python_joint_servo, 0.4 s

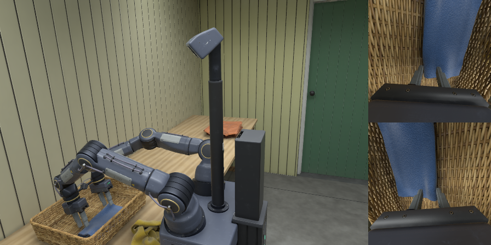R joints -4 85 39 44 -53 86 -52, 565 6 852, -28 0 -96, 96 0 -28, 34. L joints 0 67 0 59 -20 72 -78, 563 183 851, -28 0 -96, -96 0 28, 34. Torso joints 569. Base. Camera -310 941 1612, 39 -88 -28, -92 -39 -5
right.servo_j([-0.069, 1.488, 0.688, 0.766, -0.918, 1.509, -0.899])
right.gripper.move(0.034)
left.servo_j([0.001, 1.178, -0.001, 1.031, -0.351, 1.252, -1.354])
left.gripper.move(0.034)
torso.move(0.569)
base.move(0.000, 0.000, 0.000)

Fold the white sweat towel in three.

right.servo_j([-0.056, 1.364, 0.717, 0.903, -0.981, 1.436, -0.825])
right.gripper.move(0.038)
left.servo_j([-0.028, 1.059, -0.003, 1.124, -0.373, 1.156, -1.328])
left.gripper.move(0.038)
